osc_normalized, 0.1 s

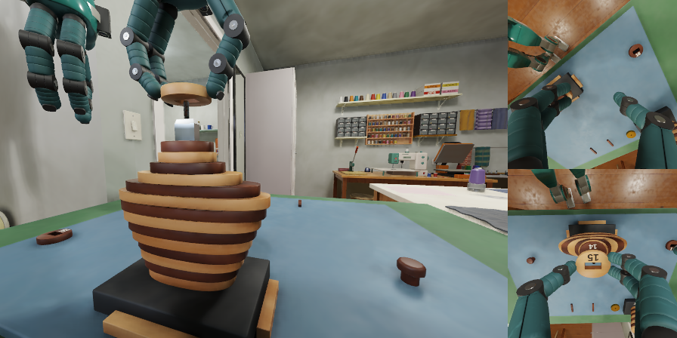R 378 69 1104, 0 1 -100, 23 97 1, 44, tips 0 -31 145, 12 30 146, -12 30 146. L 422 233 1095, -1 0 -100, 82 57 -1, 62, tips 0 40 145, 12 -39 146, -12 -39 147. Base. Head 0 5. Camera 195 0 1032, 100 0 -9, 0 -100 0

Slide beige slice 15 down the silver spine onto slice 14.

[0.000, -0.001, -0.049, 0.000, 0.000, 0.000, 0.54, 0.000, 0.000, 0.000, 0.000, 0.000, 0.000, 0.000, 0.000, 0.000, 0.000, 0.000, 0.000, 0.000, 0.000, 0.000, 0.01, 0.000, 0.000, 0.000, 0.000, 0.000, 0.000, 0.000, 0.000, 0.000, 0.000, 0.000, 0.000, 0.000, 0.000]
